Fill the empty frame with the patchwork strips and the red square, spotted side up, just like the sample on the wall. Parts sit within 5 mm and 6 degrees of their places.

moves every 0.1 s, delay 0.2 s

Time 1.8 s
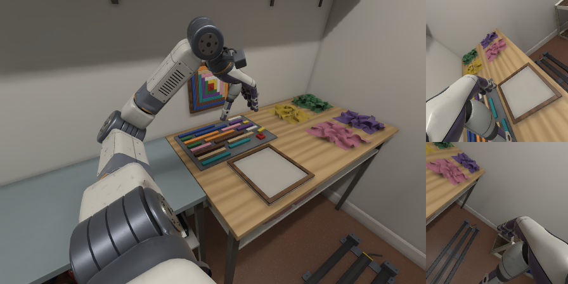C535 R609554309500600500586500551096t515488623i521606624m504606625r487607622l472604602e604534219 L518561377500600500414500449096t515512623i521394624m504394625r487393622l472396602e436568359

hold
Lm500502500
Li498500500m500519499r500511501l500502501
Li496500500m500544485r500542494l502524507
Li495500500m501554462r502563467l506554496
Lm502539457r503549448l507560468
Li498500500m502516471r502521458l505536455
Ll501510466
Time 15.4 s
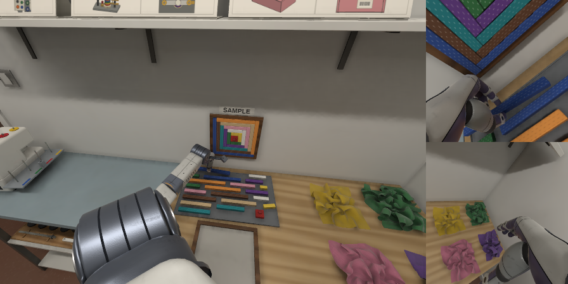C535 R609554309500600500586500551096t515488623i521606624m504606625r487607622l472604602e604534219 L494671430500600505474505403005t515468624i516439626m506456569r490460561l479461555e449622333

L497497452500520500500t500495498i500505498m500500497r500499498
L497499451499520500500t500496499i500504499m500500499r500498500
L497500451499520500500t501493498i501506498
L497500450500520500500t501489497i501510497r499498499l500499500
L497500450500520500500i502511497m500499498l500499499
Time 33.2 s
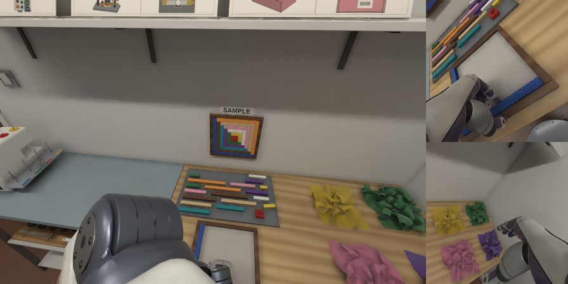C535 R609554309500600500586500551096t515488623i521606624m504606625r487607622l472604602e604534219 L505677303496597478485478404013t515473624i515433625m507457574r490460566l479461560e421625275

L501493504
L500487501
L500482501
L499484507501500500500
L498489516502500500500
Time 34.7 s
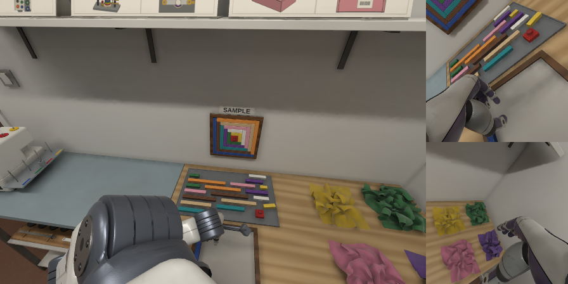C535 R609554309500600500586500551096t515488623i521606624m504606625r487607622l472604602e604534219 L500669343498599487485487402013t515473624i515433625m507457574r490460566l479461560e419622297

L491500553503499499500e502492526
L492500553504499499500e503493525
L492500552504500500500
L492500552504500500500
L492500553504499499500
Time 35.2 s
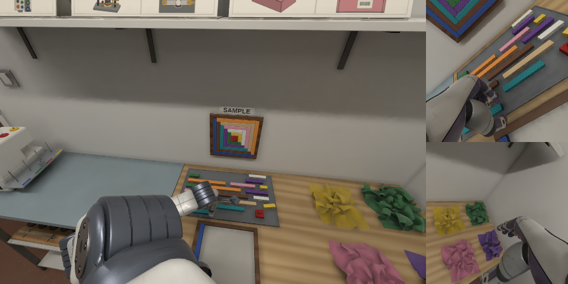C535 R609554309500600500586500551096t515488623i521606624m504606625r487607622l472604602e604534219 L497669370499600492485492401013t515473624i515433625m507457574r490460566l479461560e420619309

L492501552504499499500
L492502553504500500500
L492503551504500500500e511492525
L492504548504500499500
L493506540504500499500
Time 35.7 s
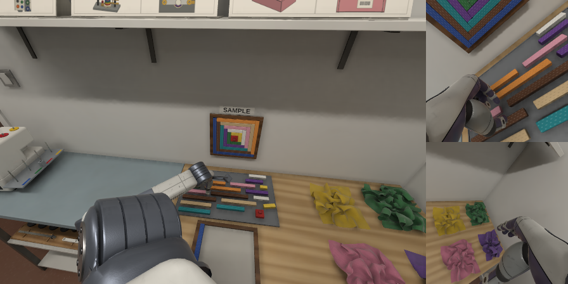C535 R609554309500600500586500551096t515488623i521606624m504606625r487607622l472604602e604534219 L493669398500600498486498401013t515473624i515433625m507457574r490460566l479461560e424616322

L495511530
L497514520503499500500
L499510510
L500504503
hold
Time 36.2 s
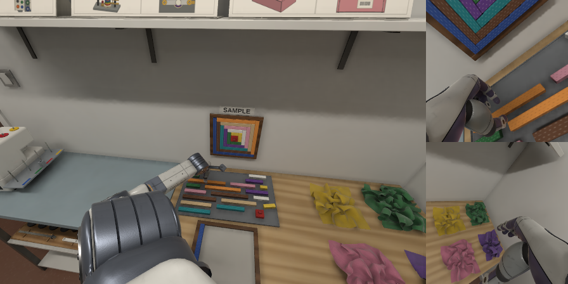C535 R609554309500600500586500551096t515488623i521606624m504606625r487607622l472604602e604534219 L490674417501600503486503401013t515473624i515433625m507457574r490460566l479461560e430615330

hold
hold
hold
L500503500500501500500
L500505499500502500500
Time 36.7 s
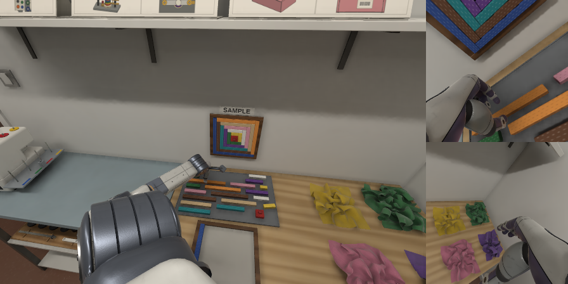C535 R609554309500600500586500551096t515488623i521606624m504606625r487607622l472604602e604534219 L490675418501600504486505401013t515473624i515433625m507457574r490460566l479461560e431615330

L500506500
L500506501
L500506501
L501506501
L501505501
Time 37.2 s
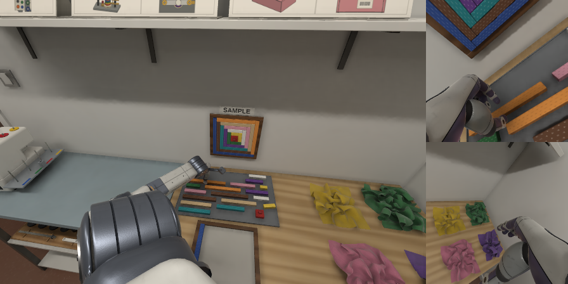C535 R609554309500600500586500551096t515488623i521606624m504606625r487607622l472604602e604534219 L490677418501600504485504401013t515473624i515433625m507457574r490460566l479461560e432616330

L500504501
hold
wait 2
Lt500496500i501505500
hold
Li500505500
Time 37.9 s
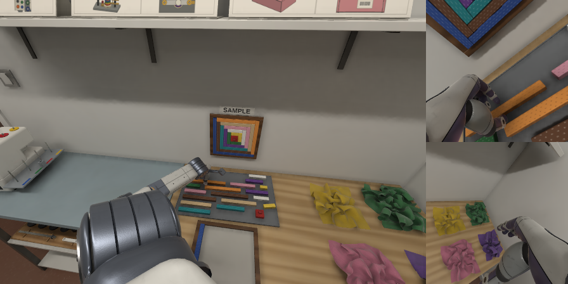C535 R609554309500600500586500551096t515488623i521606624m504606625r487607622l472604602e604534219 L490679418501600504485505401013t515473624i515433625m507457574r490460566l479461560e433617330

Lt500497500i500503500
Li500504499
Lt500493498i501508497m500500498r500500498l500500498
Lt501489497i502512496m500500497r500500497
Lt501488496m500500497r500500497l501500497
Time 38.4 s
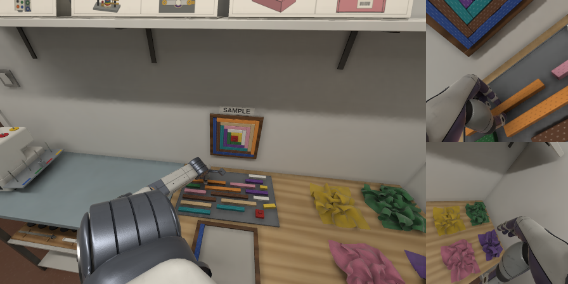C535 R609554309500600500586500551096t515488623i521606624m504606625r487607622l472604602e604534219 L490679418501600504485505401006t515469624i515438626m507457574r490460566l479461560e433617330

L500497500m500500497r500500497
L500490500m500500497r500500497l501499498
L501484499500502500500i502511497m500500497r500500497l500500498
L503481493500506500500
L506483485500510500500m500500497r500499497l500500498
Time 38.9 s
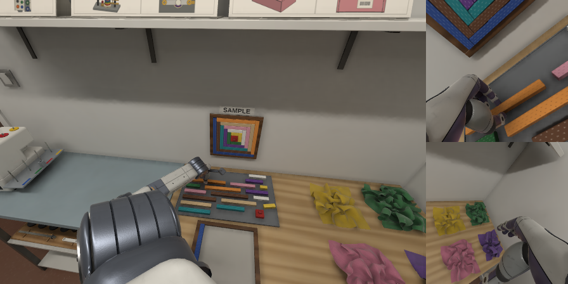C535 R609554309500600500586500551096t515488623i521606624m504606625r487607622l472604602e604534219 L490678418501600504485504401005t515468624i516440625m507457569r490460562l479460556e432616330

L510487476500515500500
L514491469500518500500i501512496m500500497r500499497l500499498
L516495462499520500500e479485495
L517498459499520500500e481485495
L518499458500520500500m500499498r500499499l500499499e484486496
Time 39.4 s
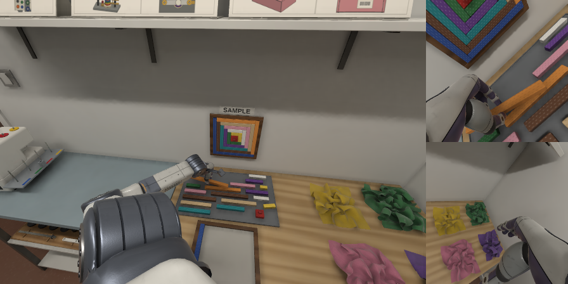C535 R609554309500600500586500551096t515488623i521606624m504606625r487607622l472604602e604534219 L494670409501600505465505406004t515467624i516440625m507456565r490459558l479460553e424611328

L519499457500519500500
L518499457499519500500
L518500458499520500500r499499499
L518501458499520500500
L518500458499520499500
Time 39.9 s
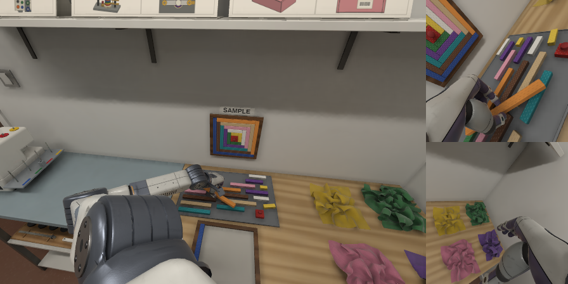C535 R609554309500600500586500551096t515488623i521606624m504606625r487607622l472604602e604534219 L503669387502600504435505424005t515468624i516440625m507455563r490458556l478458551e416605326

L518500457499520499500
L518500458500519500500
L518500458500519500500
L519500458500520500500
L518501458499520500500
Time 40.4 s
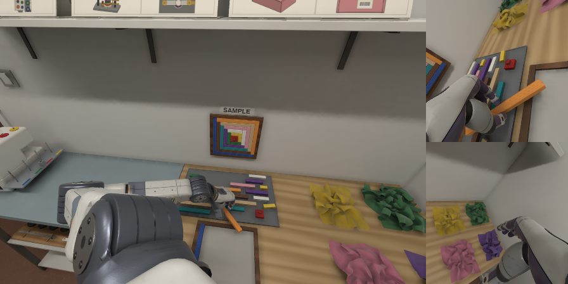C535 R609554309500600500586500551096t515488623i521606624m504606625r487607622l472604602e604534219 L512669365503600502413504451005t515468624i516440625m507455563r489457556l478458551e414599329

L518501459499519499500
L518502458499519500500
L518502458500520500500
L516503463500520500500
L514505469499518500500
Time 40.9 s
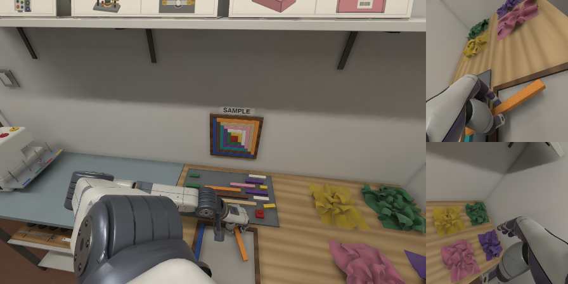C535 R609554309500600500586500551096t515488623i521606624m504606625r487607622l472604602e604534219 L521670343504600501401504484005t515468624i516440625m507455563r489457556l478458551e417597335

L510508478499515500500
L506509486499512499500
L503506493
L501502498500502500500
hold
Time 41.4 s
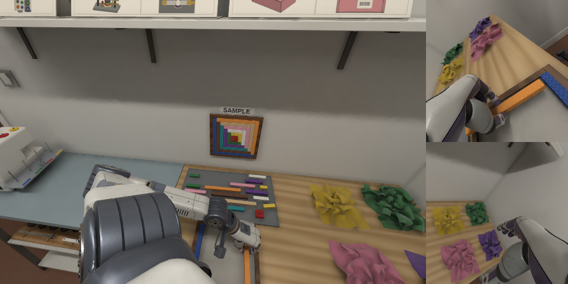C535 R609554309500600500586500551096t515488623i521606624m504606625r487607622l472604602e604534219 L527673328504600500401504514005t515468624i516440625m507455563r489457556l478458551e425598341

hold
L500501500
L500503500
L500505500499500500500
L500505500
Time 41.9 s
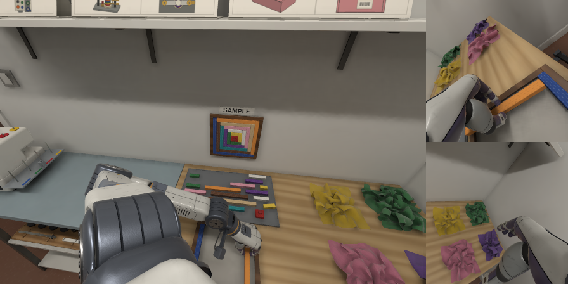C535 R609554309500600500586500551096t515488623i521606624m504606625r487607622l472604602e604534219 L528674328504600500401504516005t515468624i516440625m507455563r489457556l478458551e426598342

L500504499
L499503497
L499504498
L500505499
L500506500
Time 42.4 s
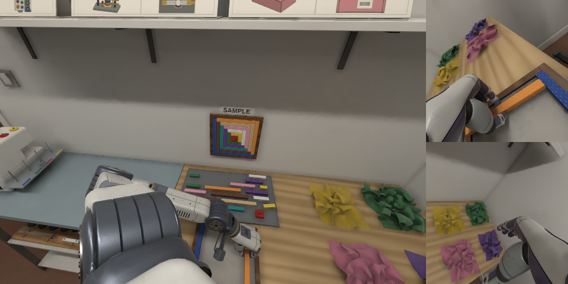C535 R609554309500600500586500551096t515488623i521606624m504606625r487607622l472604602e604534219 L528676327504600499401504516005t515468624i516440625m507455563r489457556l478458551e426599341

L500505500
L500504500
hold
hold
L500500500
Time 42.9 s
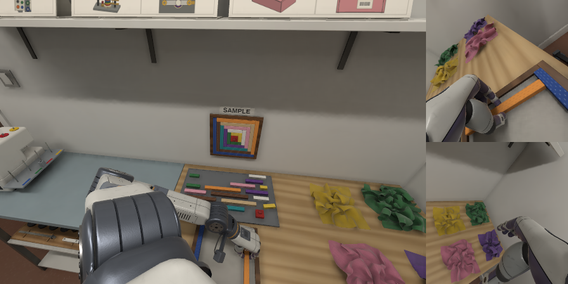C535 R609554309500600500586500551096t515488623i521606624m504606625r487607622l472604602e604534219 L528678327504600499401504516005t515468624i516440625m507455563r489457556l478458551e426601340

Lt502491498i502509497
Lt501497499i501504499
Lt500501500i500499500
Lt500503500i499497500
Lt500503500i499496500
hold
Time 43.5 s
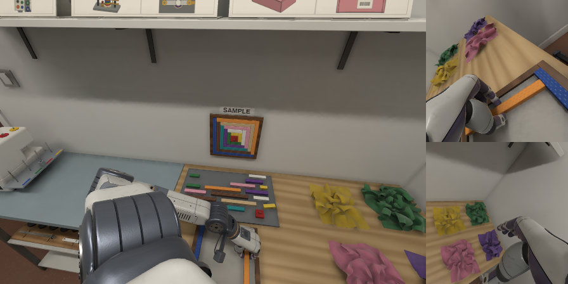C535 R609554309500600500586500551096t515488623i521606624m504606625r487607622l472604602e604534219 L528678327504600499401504516007t515469624i516439625m507455563r489457556l478458551e426601340

Lt500501500i500497500m500501503r500501502l500501501
Lt500501500i500498500m500501504r500501504l501503503
L500500500500500499500m499501508r501503505l501502505
L499499500499500494500i500499500r500501506
L498498500499500488500m500500503
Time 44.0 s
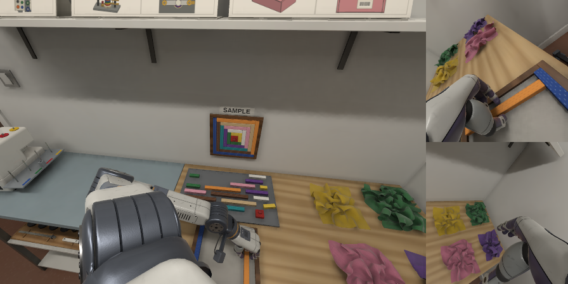C535 R609554309500600500586500551096t515488623i521606624m504606625r487607622l472604602e604534219 L528678327504600499401504516012t515472624i515434625m507457566r490459559l478461553e426601340

L498498500498500485500m500500502r500499503l500500502
L499498500498500485500t500501501m500500502r500500502
L505499500499500490500m500500502r500500502l500500502
L511500499m500500502
L514500498500500499500m500499502l501500502
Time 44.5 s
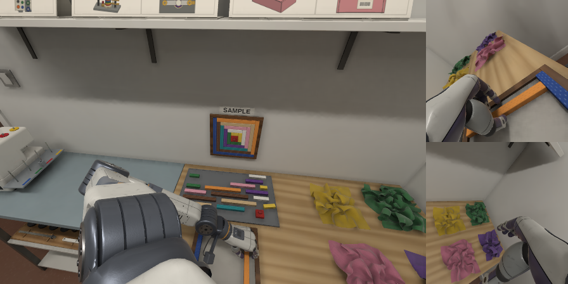C535 R609554309500600500586500551096t515488623i521606624m504606625r487607622l472604602e605534219 L528677327525597496404525515013t515473624i515433625m506457572r490460565l478461558e424595342

L512500498l501500501
L507500499
Lt500499499
hold
hold
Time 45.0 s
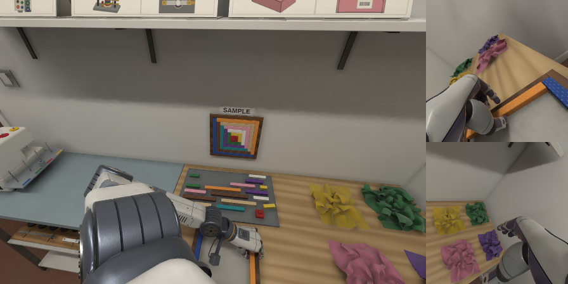C535 R609554309500600500586500551096t515488623i521606624m504606625r487607622l472604602e604534219 L533677326526596496405527515014t515474625i515433625m506457574r490460566l479461560e426599341

hold
L497501500
L493500501t500498500
L493497501t500499500
L496492501
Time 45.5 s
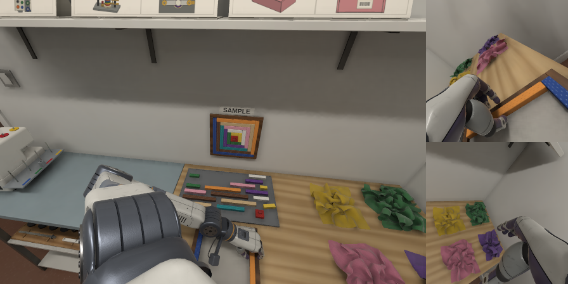C535 R609554309500600500586500551096t515488623i521606624m504606625r487607622l472604602e604534219 L532677326527596496405527515014t515473624i515433625m506457574r490460566l479461560e425599341

L499487500
L500483501500499500500
L499485504499495500500
L497490510499491501500
L495495518499486502500
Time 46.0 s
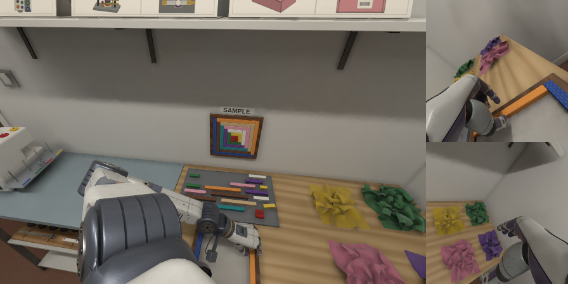C535 R609554309500600500586500551096t515488623i521606624m504606625r487607622l472604602e604534219 L531672327527596496405527514013t515472624i515433625m506457574r490460566l479461560e423595341

L493497526498482502500
L491498532498480503500
L490499536499480503500
L491499537499481503500
L490500537498480503500
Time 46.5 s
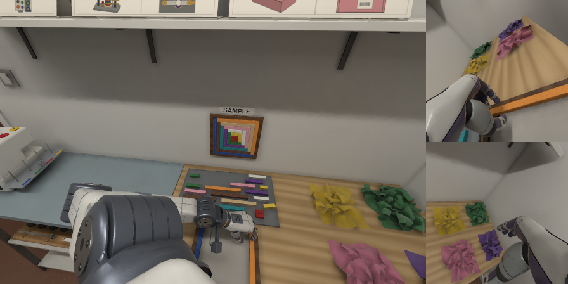C535 R609554309500600500586500551096t515488623i521606624m504606625r487607622l472604602e604534219 L528669339524597500404523486013t515472624i515433625m506457574r490460566l479461560e416602329

L491500537498480502500
L490500537499480502500
L491499537499481503500
L491500537499481503500
L491500537499481503500
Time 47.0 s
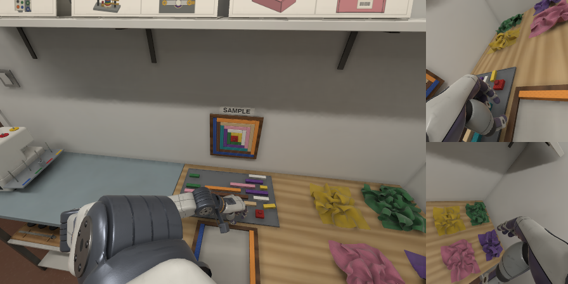C535 R609554309500600500586500551096t515488623i521606624m504606625r487607622l472604602e604534219 L522669359519598505414518452013t515472624i515433625m506457574r490460566l479461560e416611318

L490501537499480503500
L491500537499480503500
L491500537498480503500
L491500537498481503500
L491501537499481503500
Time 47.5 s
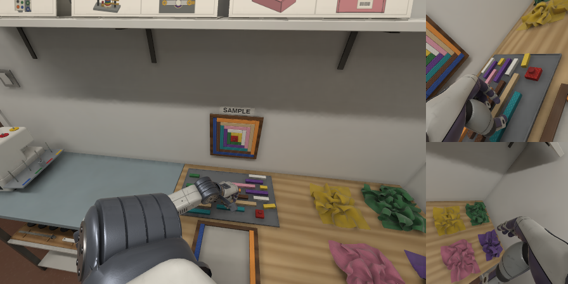C535 R609554309500600500586500551096t515488623i521606624m504606625r487607622l472604602e604534219 L517669379512599507435513425013t515472624i515433625m506457574r490460566l479461560e424621314

L490502538499480503500
L491502537499480502500
L492504533499481502500
L493506529499481503500
L495510522499484503500
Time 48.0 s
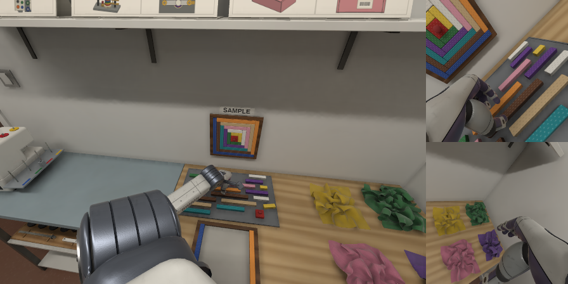C535 R609554309500600500586500551096t515488623i521606624m504606625r487607622l472604602e604534219 L513670398506600506465508407013t515472624i515433625m506457574r490460566l479461560e437627317

L497513515499487502500
L498510507
L499504502500497501500
hold
hold
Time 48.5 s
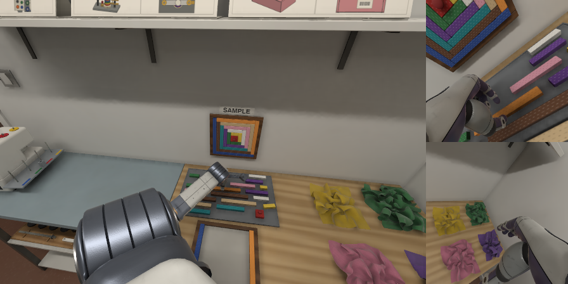C535 R609554309500600500586500551096t515488623i521606624m504606625r487607622l472604602e604534219 L510675406501600505485505401013t515472624i515433625m506456574r490460566l479461560e448631319

L500500500
L500502501
L500505501
L500506501
L500506500
L500506500
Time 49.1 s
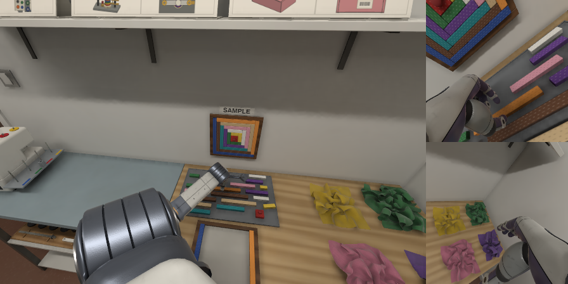C535 R609554309500600500586500551096t515488623i521606624m504606625r487607622l472604602e604534219 L510676406500600505486505401013t515472624i515433625m506456574r490460566l479461560e449631319

L500506500500499500500
L500505501
L501503501
hold
hold
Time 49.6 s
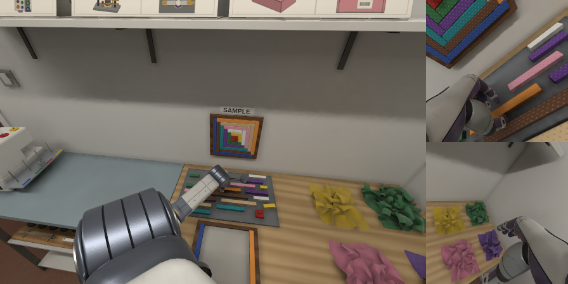C535 R609554309500600500586500551096t515488623i521606624m504606625r487607622l472604602e604534219 L510679407500600505487505401013t515472624i515433625m506456574r490460566l479461560e450631319

Li500501500
Lt500497500i500505500
hold
Lt500496500i500505500
Li500503500
Lt500501500
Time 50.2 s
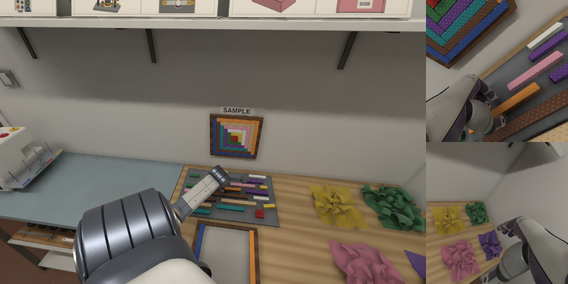C535 R609554309500600500586500551096t515488623i521606624m504606625r487607622l472604602e604534219 L510679407500600505487505401008t515470624i515437626m506456574r490460566l479461560e450631319

Lt500496499i501506498m500500499r500500499l500500499
Lt501491497i502511496m500500497r500500497l500500497
Lt501488497i502512496
L500495500m500500497r500500497l501500497
L500488500t501488497m500500497r500500497
L500482495m500500497l501499498
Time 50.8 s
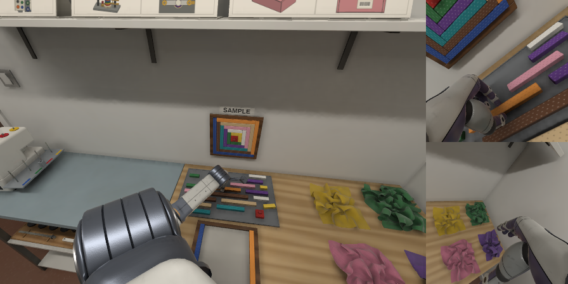C535 R609554309500600500586500551096t515488623i521606624m504606625r487607622l472604602e604534219 L510679407500600505487505401005t515469624i516441625m506456572r490460563l479461557e450631319

L500481487m500500497r500500497l500499498
L500484476
L500489466m500500497r500499497l500500498
L500494457500501501500
L501497450m500500497r500499498l500499498e485505471
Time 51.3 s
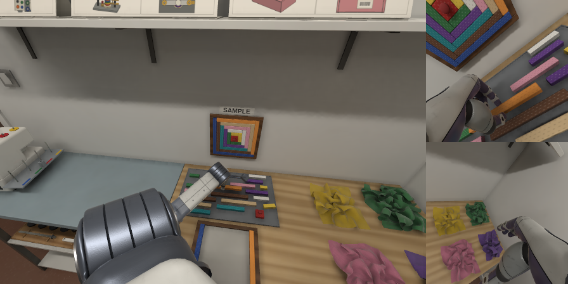C535 R609554309500600500586500551096t515488623i521606624m504606625r487607622l472604602e604534219 L510671402500600505487505401005t515468624i516441625m507456567r490460559l479460554e447631316

L501498447500501501500
L501500447
L501501445m500499498r500499499l500499499
L501502446499501501500
L501503449
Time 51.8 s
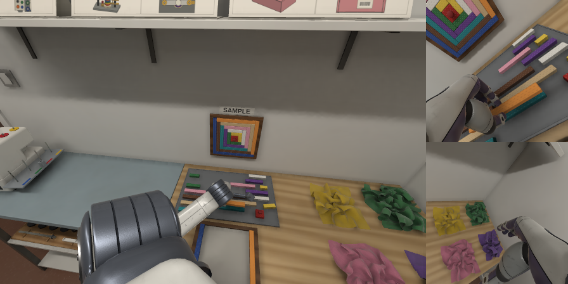C535 R609554309500600500586500551096t515488623i521606624m504606625r487607622l472604602e604534219 L510669376499600506486505401005t515468624i516441625m507456564r490459557l478459551e440634300

L501504455500501501500e491498470
L501505465e493498477
L501508475e493497488
L500508485e493496497
hold
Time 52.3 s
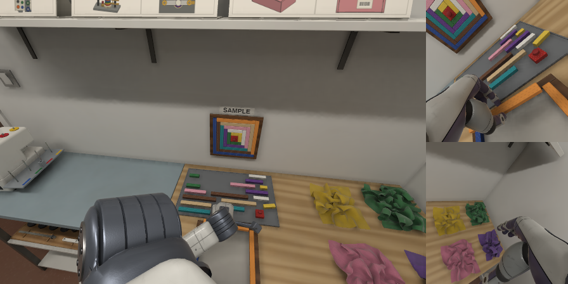C535 R609554309500600500586500551096t515488623i521606624m504606625r487607622l472604602e604534219 L510670352498600506484506401006t515468624i516441625m507455562r490458556l478458551e435634284

hold
hold
hold
L500502500
L500504500499499501500
L500506500
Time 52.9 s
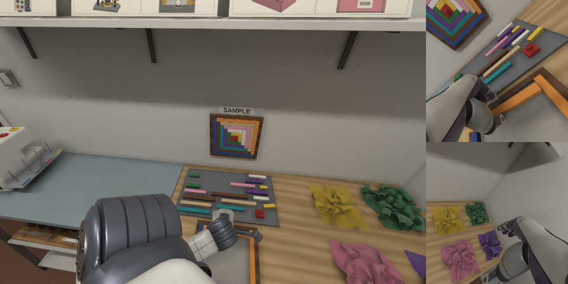C535 R609554309500600500586500551096t515488623i521606624m504606625r487607622l472604602e604534219 L510673348498600505484505401006t515468624i516441625m507455562r490458556l478458551e433633283

L501505500500499500500
L501504500
L502503500
L501503500500500499500
L500505500
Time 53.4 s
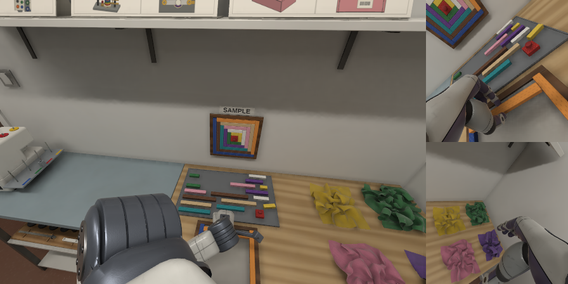C535 R609554309500600500586500551096t515488623i521606624m504606625r487607622l472604602e604534219 L511675348497600505486504401006t515468624i516441625m507455562r490458556l478458551e434634282

L500506500499500498500
L500506500
L500505500500500498500
L500504500
Lt503488497r499499500
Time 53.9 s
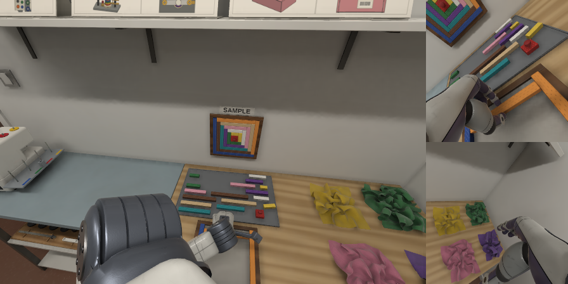C535 R609554309500600500586500551096t515488623i521606624m504606625r487607622l472604602e604534219 L511677348500600504486504401006t515468624i516441625m507455562r490458556l478458551e434633281

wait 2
Lt502492498i501507498
Lt500498499i500502499
Lt500501500i500499500
Lt500503500i500497500
Lt500504500i500496500
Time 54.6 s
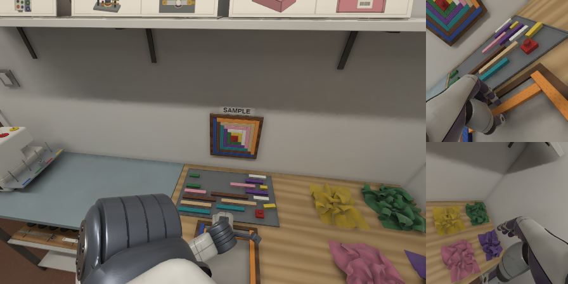C535 R609554309500600500586500551096t515488623i521606624m504606625r487607622l472604602e604534219 L511678348501600504486504401007t515469624i516440625m507455562r490457556l478458551e434633281

hold
Lt500501500i499497500m500501503r500502502l500501502
Lm500502507r500501504l500501503
L500500500501500500500m500501509r500501504l501502506
L500499499507500499500i500499500l501501504e491495501
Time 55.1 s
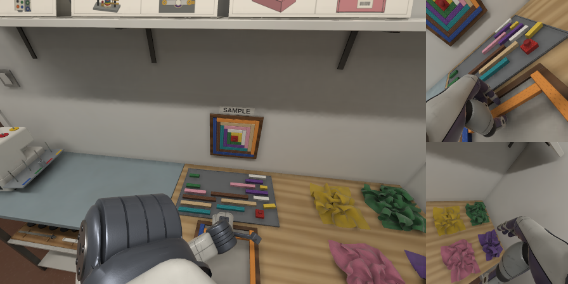C535 R609554309500600500586500551096t515488623i521606624m504606625r487607622l472604602e604534219 L511678348501600504486504401013t515473624i515435625m507456564r490458557l478459552e434633281

L499499498512501498500t500501500m499500504r501502504l500500503e485492501
L499499498515501498500l500500502
L500499500514501498500m500500502r500501503
L502499505509500499500r500500503l501501502
L502500512r500500502e501501508
